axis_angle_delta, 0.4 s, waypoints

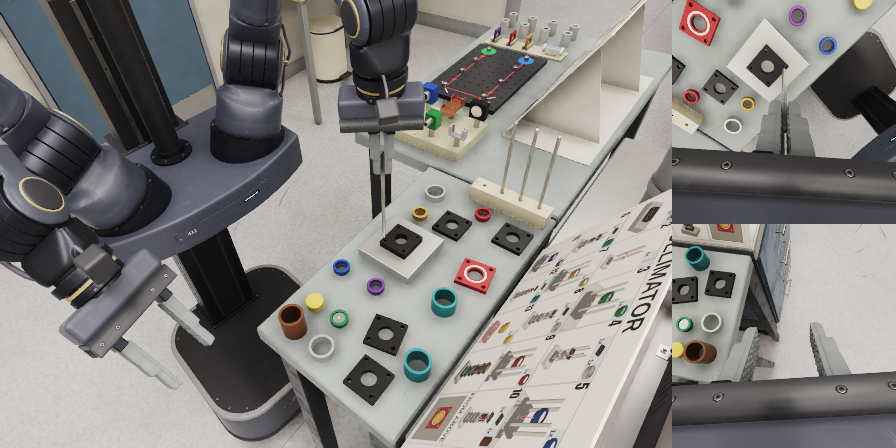R 510 -217 177, 60 22 -77, 35 -94 0, 48. L 463 153 207, 0 0 -100, -72 -70 0, 5. Base. Camera 834 -220 630, -56 41 -72, 67 74 -9

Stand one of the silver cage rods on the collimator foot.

right position: 0.0 0.0 0.0
left position: 0.1 0.1 -0.2; rotation: 0.05 -0.79 -0.61 0.1; gripper: 0.2
base: 0.0 0.0 0.0
